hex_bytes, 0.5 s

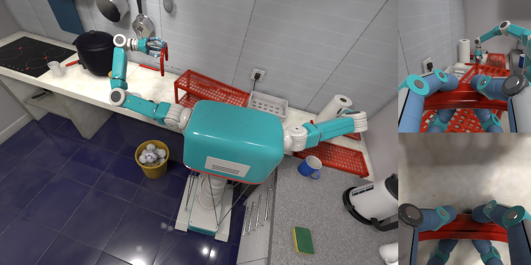R 957 951 783, 0 100 0, -43 0 90, 26, tips 0 -20 122, 19 0 122, 0 20 122, -18 0 122. L -145 512 955, 100 1 -4, -2 -69 -72, 25, tips 0 17 122, 17 0 122, 0 -21 122, -20 0 123. Base. Camera 971, 7 79 62, 100 -9 0

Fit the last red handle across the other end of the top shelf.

A247AE61E8047FC994EB18007F88117FC80080C80080E81E7FA80081C800800800800800800EC480080080D80080080D80080080D80080080D800800800
